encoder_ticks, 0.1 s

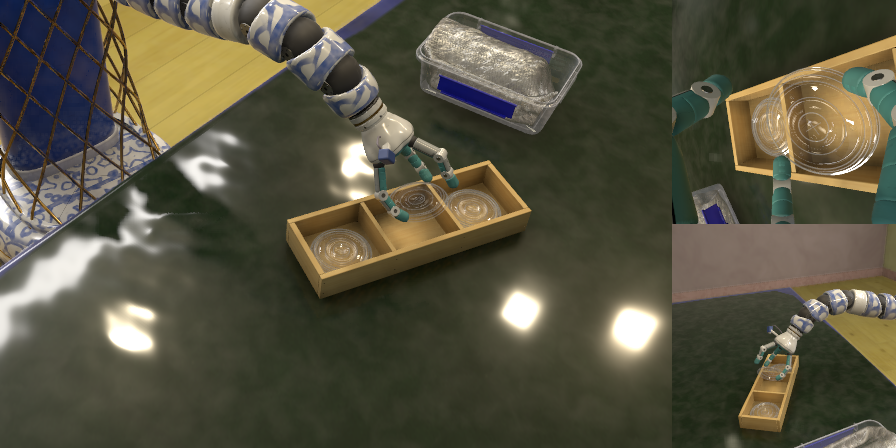R joints -38 31 15 4 12 -20 163, 1091 145 947, 66 30 -69, -62 -29 -73, 97, tips 0 -53 147, 52 27 147, -51 27 147. Torso joints 380. Camera 1733 -680 1951, -49 48 -73, 64 77 8
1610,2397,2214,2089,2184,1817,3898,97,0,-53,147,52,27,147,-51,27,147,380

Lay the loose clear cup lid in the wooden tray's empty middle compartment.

1625,2398,2208,2086,2200,1813,3872,83,0,-53,147,45,26,147,-44,26,147,380
